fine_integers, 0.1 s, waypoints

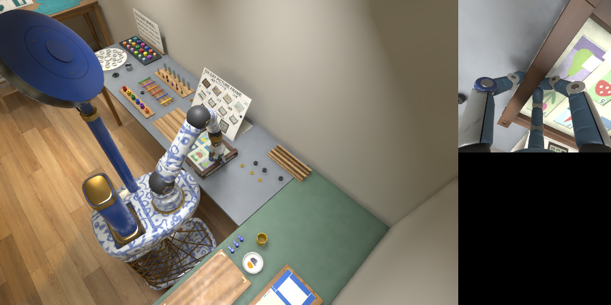R 423 118 872, 0 -11 -99, -12 99 -11, 20, tips 0 -25 147, 9 11 142, -9 11 143. Base. Camera -32 -663 2186, 33 49 -81, 83 -56 0
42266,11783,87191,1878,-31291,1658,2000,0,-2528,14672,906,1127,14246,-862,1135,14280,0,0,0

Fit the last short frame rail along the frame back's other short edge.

42217,11727,86532,1814,-31413,1763,602,0,-841,13875,332,195,13758,-231,96,13779,61,47,-2
